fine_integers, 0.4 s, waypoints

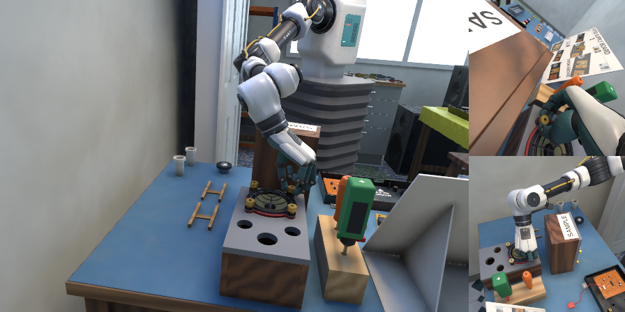R 424 -570 138, -3 -2 -100, 78 63 -4, 13, tips 14 32 124, 24 60 126, 6 60 125, -10 40 66, -21 39 59. Base. Camera 878 -1057 456, -76 54 -36, 55 83 7
42354,-57036,13777,-13455,-28171,517,1256,1426,3235,12445,2389,5960,12567,600,6021,12533,-983,4040,6570,-2149,3887,5931,0,0,0

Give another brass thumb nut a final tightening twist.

42297,-57065,13720,-14433,-27735,526,0,1873,6088,11201,2081,4537,11949,553,4645,11825,-984,4041,6276,-2049,3887,5634,-2,0,0
